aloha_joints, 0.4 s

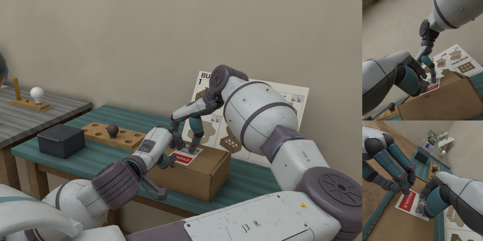R joints 118 34 -71 85 104 -74 -39, 810 -33 111, 2 0 -100, 4 100 0, 20, tips 22 39 152, 30 78 153, 6 80 153. L joints 68 13 -51 128 -42 -82 52, 721 -40 132, 82 5 -56, -56 -10 -82, 15, tips 21 -40 153, 33 -75 155, 9 -75 154. Torso joints 274. Base. Camera 23 -446 561, 81 45 -38, 49 -87 3
[1.181, 0.226, -0.883, 2.240, -0.741, -1.432, 0.911, 0.13, 0.021, -0.040, 0.153, 0.033, -0.075, 0.155, 0.009, -0.075, 0.154, 2.059, 0.590, -1.233, 1.480, 1.814, -1.295, -0.689, 0.16, 0.022, 0.039, 0.152, 0.030, 0.078, 0.153, 0.006, 0.080, 0.153, 0.274, 0.000, 0.000, 0.000]

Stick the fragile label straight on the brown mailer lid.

[1.180, 0.251, -0.886, 2.271, -0.723, -1.443, 0.892, 0.17, 0.021, -0.036, 0.153, 0.033, -0.079, 0.155, 0.009, -0.080, 0.154, 2.049, 0.596, -1.237, 1.493, 1.809, -1.286, -0.687, 0.23, 0.021, 0.035, 0.153, 0.030, 0.082, 0.154, 0.006, 0.082, 0.154, 0.274, 0.000, 0.000, 0.000]
